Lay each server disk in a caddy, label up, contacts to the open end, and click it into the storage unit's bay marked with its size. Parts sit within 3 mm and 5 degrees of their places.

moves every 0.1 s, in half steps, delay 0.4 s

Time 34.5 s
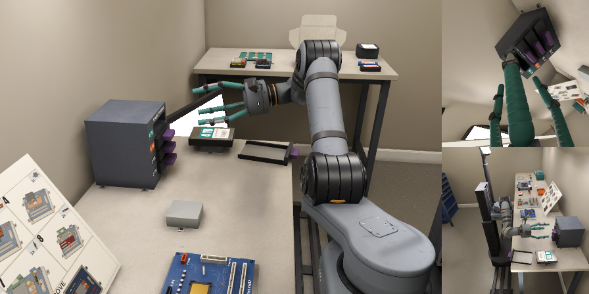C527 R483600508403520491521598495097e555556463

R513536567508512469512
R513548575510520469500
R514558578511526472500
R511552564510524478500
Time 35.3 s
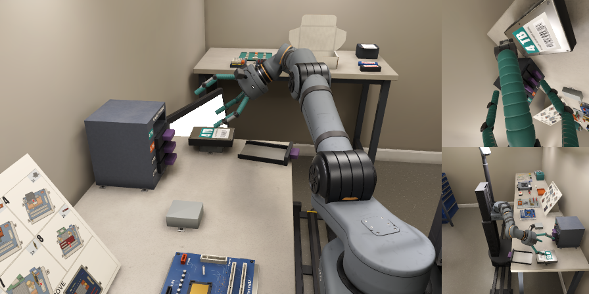C527 R489615534420560504559580493128e552570473

hold
hold
hold
R500502502
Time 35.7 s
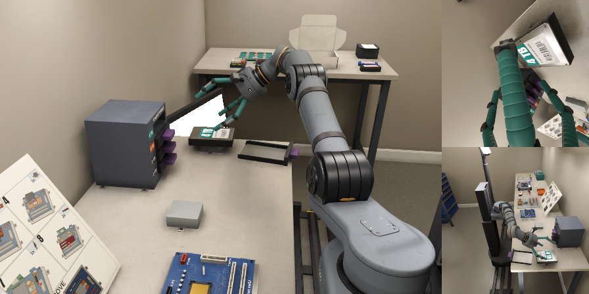C527 R489618538423563509562578493128e551570472

R500504502
hold
hold
hold
R492516500
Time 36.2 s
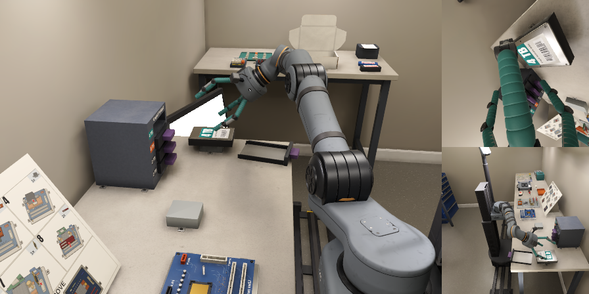C527 R489618538423563509562578493128e551571472

R484532500
R478544499
R480546499500502500500
R490540500
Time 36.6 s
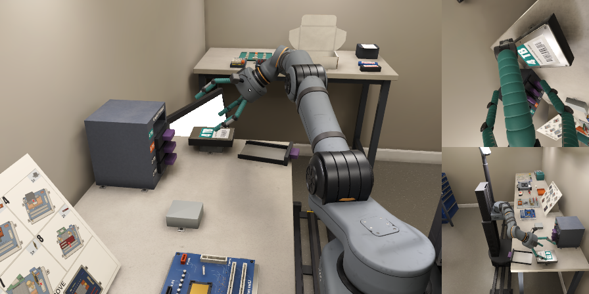C527 R489619538423563509562578493128e551571472

R498528501500500500479
R502512500500500500500
R500500500
hold
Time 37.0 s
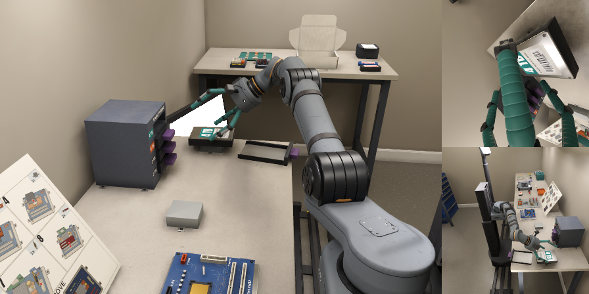C527 R485629537423563509562578492128e548573473

hold
hold
hold
hold
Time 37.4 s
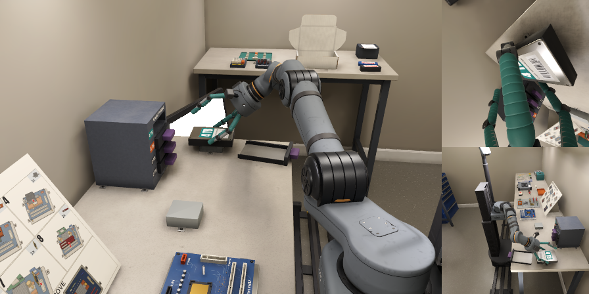C527 R485630538423563509562578492119e548574473

hold
R506474499
R519454498500502500500
R554458497502508500500
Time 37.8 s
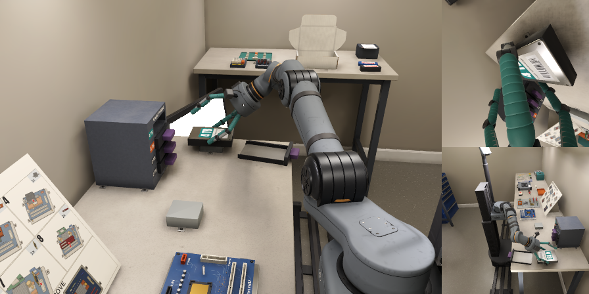C527 R485630538423563509562578492119e547574473

R590478493500512500500
R611494494500514500500
R613502493499514498500
R609506494499514498500
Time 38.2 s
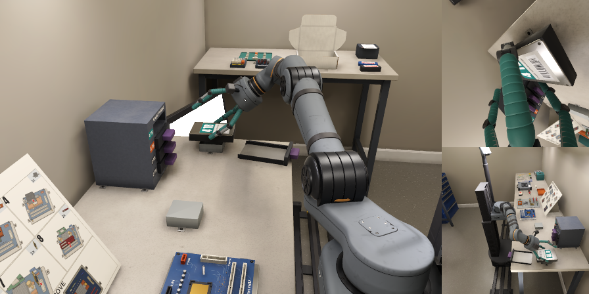C527 R489624538423562511562578491119e550569471

R602504494498512500500
R586502494500510500500
R561502496500508500500
R528500496
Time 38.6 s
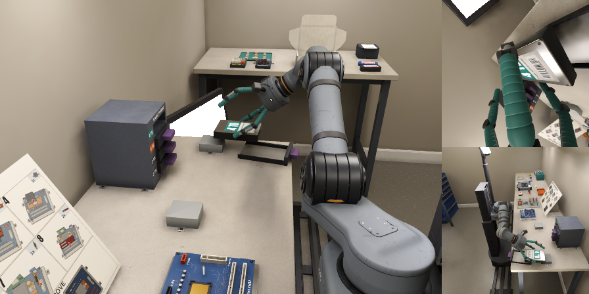C527 R513624537425562520560578484119e561560466

hold
hold
hold
hold
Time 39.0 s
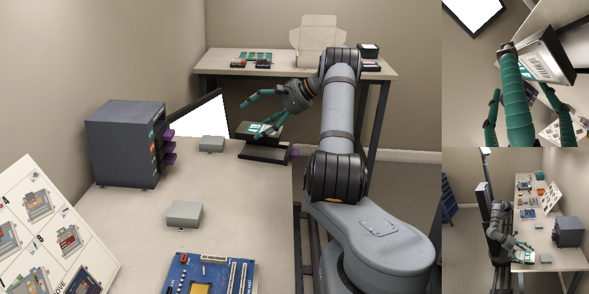C527 R526625536425562525559579480119e568559464

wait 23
R505502479
R509510461
R512516451
R509520455499500498500
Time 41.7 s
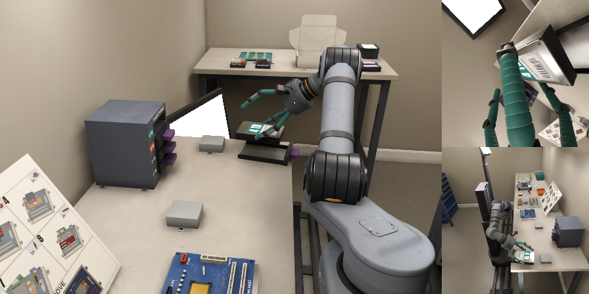C527 R526625536426562524559578480119e568559464

R507528473
R503530488
R507528498
R509520496
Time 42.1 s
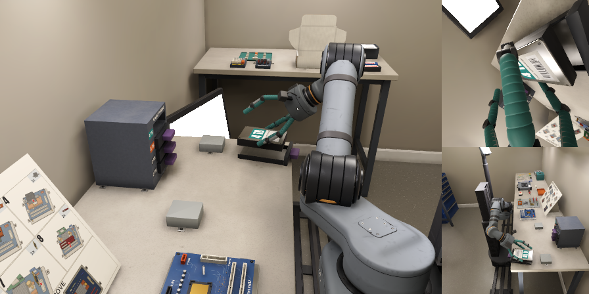C527 R528629527426562525559578480119e568555459

R509514496500498500500
R507510496500494500500
R509506496500488500500
R510504494500482498500
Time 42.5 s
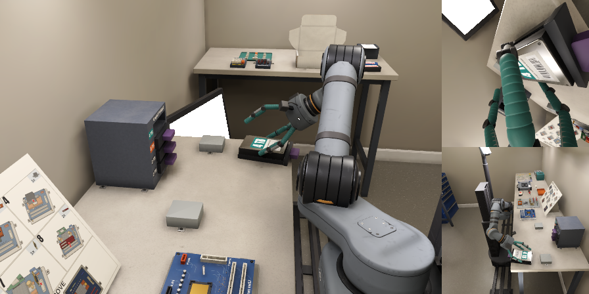C527 R529635526426563525559578480119e569557460

R509502496500480498500
R509502496500480500500
hold
hold
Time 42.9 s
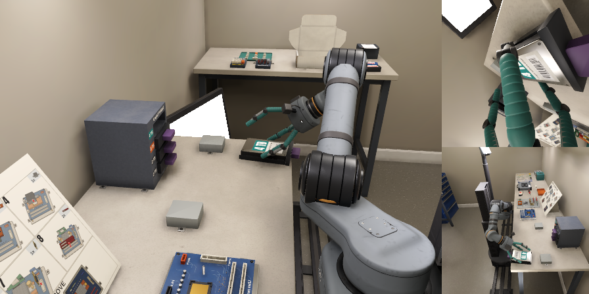C527 R530637525424562519560578484119e571560463

hold
hold
hold
hold
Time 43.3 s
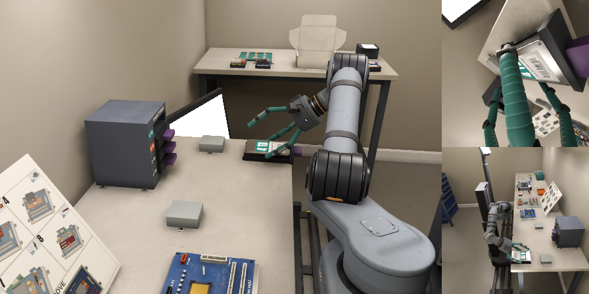C527 R531637525423562512561578489119e573563466

hold
R500500500500498498510
R500498500
hold
R500494500
R500476498
R509458498501500502489
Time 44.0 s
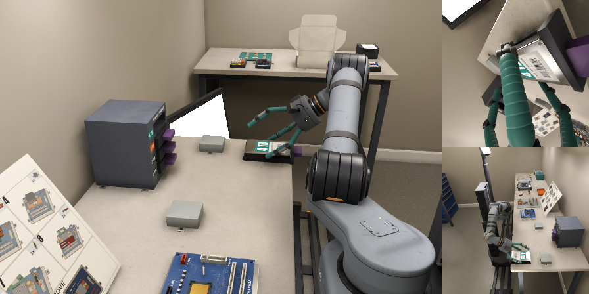C527 R531637524423563512562578490123e573563466

R541456493502500507500
R575468487501500513477
R598484485502500519500
R598496485503500521476
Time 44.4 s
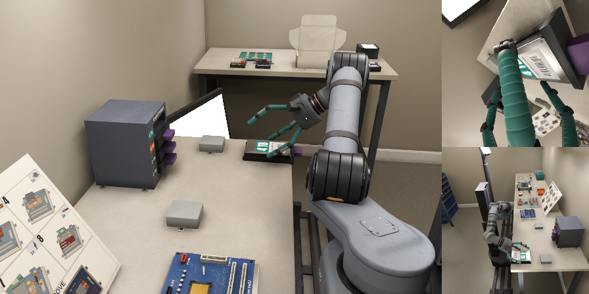C527 R532633524423563512562578490128e574560464

R588504484503498523500
R578510486502498525481
R566518489504500526500
R555522493505500528477
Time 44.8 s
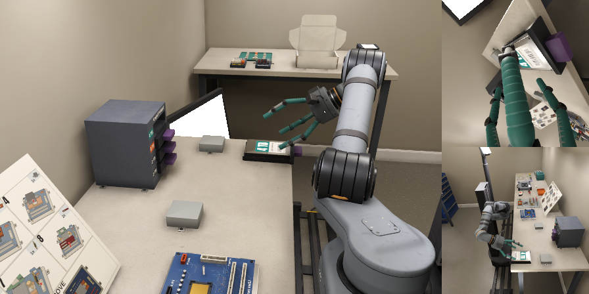C527 R548627522417554513554584492102e589562464

R547524493505500528500
R543528494504500528482
R530534495502500525500
R517540496503500521488
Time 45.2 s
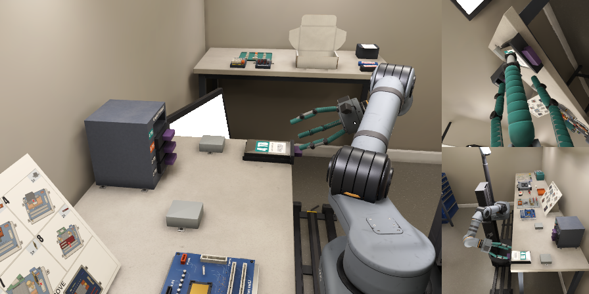C527 R564630519409538514537593494076e606574465

R508540500504500517500
R504532501503500513500
R502518500
R500506500
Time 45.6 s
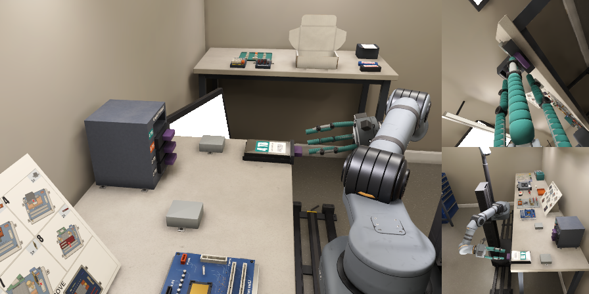C527 R572636518403519515518598497052e617592467

hold
hold
R496508501499502504500
R489514502502502511500
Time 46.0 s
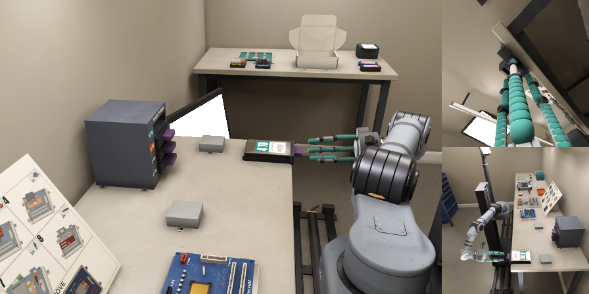C527 R573642518402510515510599499049e619601467

R481518504503502515500
R474516504501502515500
R468510505500502508500
R466502506501500502465
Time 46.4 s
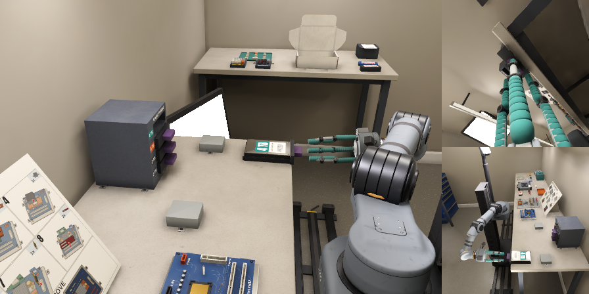C527 R572643518402509515509600498049e618603467

R470498505
R481498504
R489500502
hold
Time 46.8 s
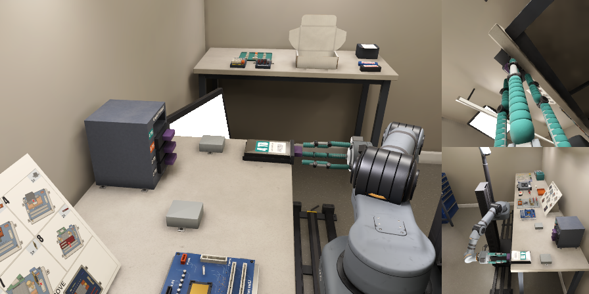C527 R566646519401500516500600500049e615608468

hold
hold
R500482500500500500500
R500458500
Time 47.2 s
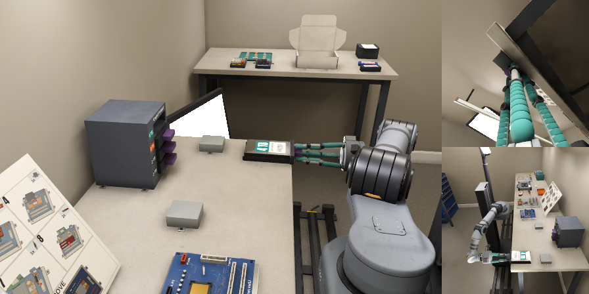C527 R562645520401500516500600500024e613607469

R500424502
R498404500502500507500
R493396496
R487398493
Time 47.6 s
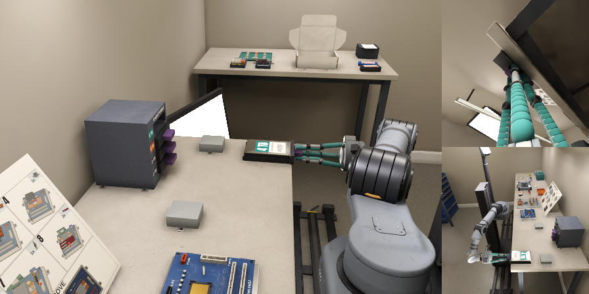C527 R562644519401501516501600499023e612601469

R471402485
R454414476502498511500
R436432468
R423452461
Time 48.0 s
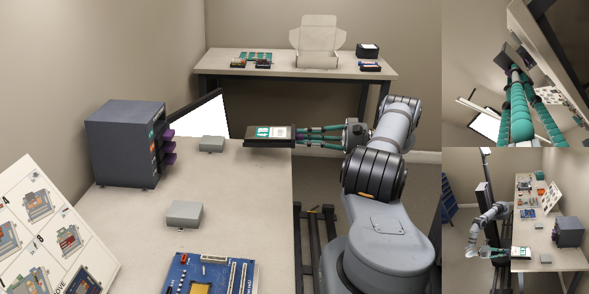C527 R561625519401503517503600500023e610583468

R414468454
R409482451
R409492451
R409496453
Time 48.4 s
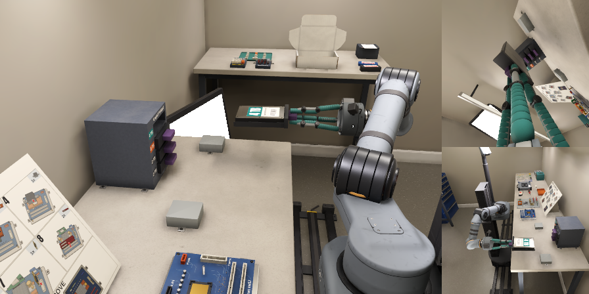C527 R551609514402501517501600500023e600566464

R409496451
R409496451
R413496452
R418496455
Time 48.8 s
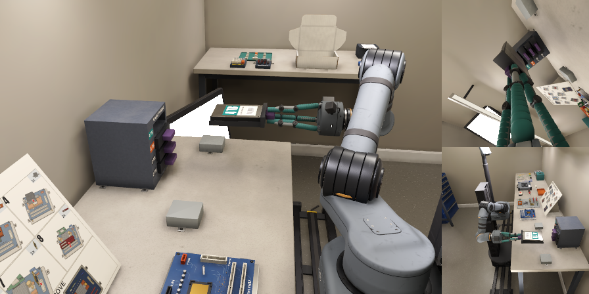C527 R531607504402501518501600500023e587557460

R434496465
R457496475501496506500
R481496487
hold
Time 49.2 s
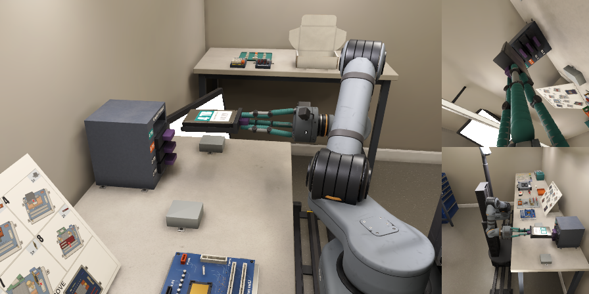C527 R512607494402501517501600499023e574552457

hold
R500496500502500509500
hold
R500496498502500509500
